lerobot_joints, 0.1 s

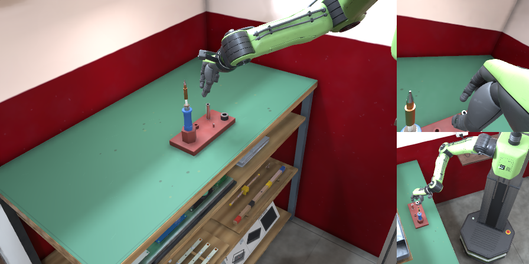R joints -20 51 109 -81 116, 377 -504 163, 31 -10 -95, 2 -99 11, 14, tips 14 26 124, 15 68 125, 6 43 74, -10 40 66. Torso joints 856. Base. Camera 469 439 680, -6 -81 -58, -99 11 -5
{"j1.pos": -19.7, "j2.pos": 50.5, "j3.pos": 109.1, "j4.pos": -80.6, "j5.pos": 115.5, "grip.pos": 15, "thumb_x.pos": 14.5, "thumb_y.pos": 26.1, "thumb_z.pos": 124.4, "index_x.pos": 15.2, "index_y.pos": 67.6, "index_z.pos": 125.3, "middle_x.pos": 6.1, "middle_y.pos": 43.4, "middle_z.pos": 74.0, "ring_x.pos": -10.2, "ring_y.pos": 40.2, "ring_z.pos": 65.9, "t1.pos": 856.1, "forward.pos": 0.0, "left.pos": 0.0, "turn_left.pos": 0.0}

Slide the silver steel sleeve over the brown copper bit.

{"j1.pos": -25.5, "j2.pos": 53.3, "j3.pos": 103.5, "j4.pos": -70.2, "j5.pos": 121.4, "grip.pos": 15, "thumb_x.pos": 14.6, "thumb_y.pos": 26.0, "thumb_z.pos": 124.4, "index_x.pos": 15.1, "index_y.pos": 67.7, "index_z.pos": 125.3, "middle_x.pos": 5.8, "middle_y.pos": 42.8, "middle_z.pos": 73.3, "ring_x.pos": -10.2, "ring_y.pos": 40.2, "ring_z.pos": 66.0, "t1.pos": 856.1, "forward.pos": 0.1, "left.pos": 0.0, "turn_left.pos": 0.0}
